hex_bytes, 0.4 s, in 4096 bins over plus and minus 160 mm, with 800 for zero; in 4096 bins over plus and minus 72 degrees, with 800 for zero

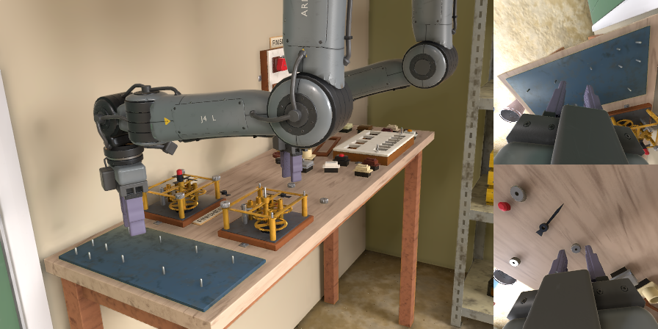R 96 428 1261, 0 100 0, -44 0 90, 37. L -232 366 844, 0 100 0, -43 0 90, 37. Base. Camera 455, -2 30 95, 100 6 0

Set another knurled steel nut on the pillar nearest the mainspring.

7FC80682D8008008009BB8008008008008008009B1800800800
